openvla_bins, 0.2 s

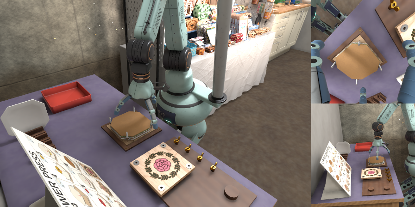R -53 42 792, -2 85 53, -47 46 -75, 142, tips 0 -98 136, 85 49 136, -85 49 136. Base. Camera 560, 1 -84 -54

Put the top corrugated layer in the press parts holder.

122 113 148 129 168 153 255 128 128 128 128 128 128 128 128 128 128 128 128
